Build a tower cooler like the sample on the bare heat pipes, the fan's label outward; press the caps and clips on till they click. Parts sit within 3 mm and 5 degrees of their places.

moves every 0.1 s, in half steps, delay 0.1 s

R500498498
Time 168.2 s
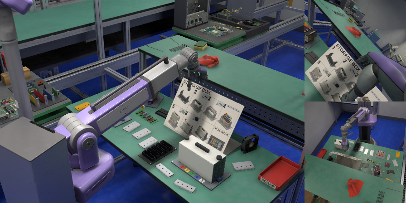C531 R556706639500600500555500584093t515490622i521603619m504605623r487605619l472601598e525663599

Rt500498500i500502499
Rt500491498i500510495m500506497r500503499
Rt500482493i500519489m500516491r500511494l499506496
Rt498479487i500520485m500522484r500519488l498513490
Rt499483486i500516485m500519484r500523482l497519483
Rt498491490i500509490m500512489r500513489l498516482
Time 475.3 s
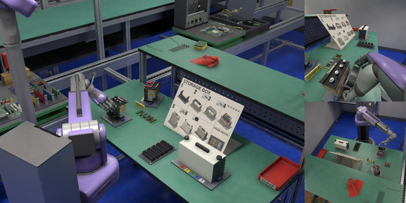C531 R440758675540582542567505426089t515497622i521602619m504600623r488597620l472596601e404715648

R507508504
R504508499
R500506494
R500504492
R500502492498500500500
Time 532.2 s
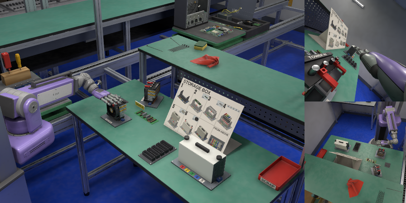C531 R440756664537588472570453446026t556604574i527640592m504651596r482642592l460620581e389720668

R431468522
R431470522
R431472522
R435474521
R443476519
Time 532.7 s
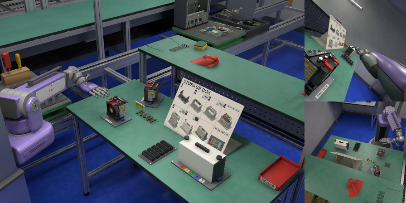C531 R422749670538588471570453446026t556604574i527640592m504651596r482642592l460620581e375714672

R458482513
R473488507
R488494503
hold
hold
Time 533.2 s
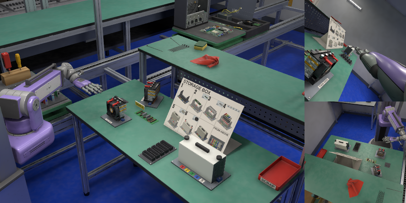C531 R416746672537588471570453446026t556604574i527640592m504651596r482642592l460620581e370712674

hold
hold
hold
hold
hold
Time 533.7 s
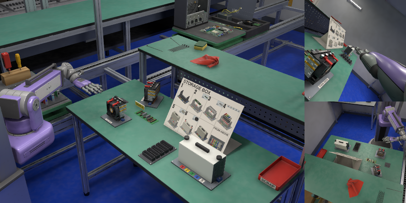C531 R416746672537588471570453446026t556604575i527640592m504651596r482642592l460620581e370712674

hold
hold
hold
hold
hold
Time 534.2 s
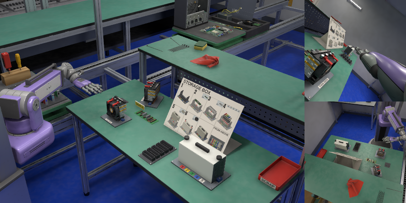C531 R416746672537588471570453446026t556604574i527640592m504651596r482642592l460620581e370712674

done
